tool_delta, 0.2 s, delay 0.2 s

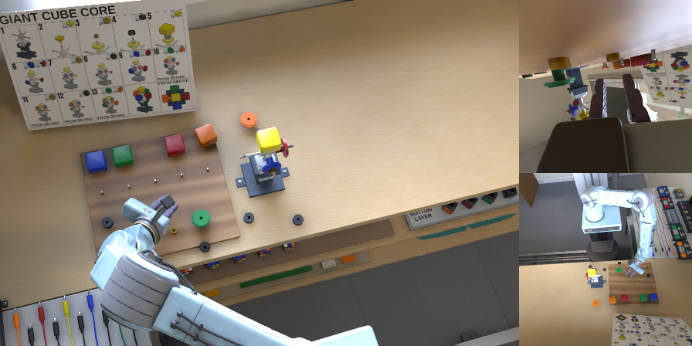R -126 1289 465, 43 52 74, -87 1 50, 23. Base. Camera 1336, 6 92 40, 100 -6 0

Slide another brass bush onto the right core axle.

R520506511500500500477 B500500500
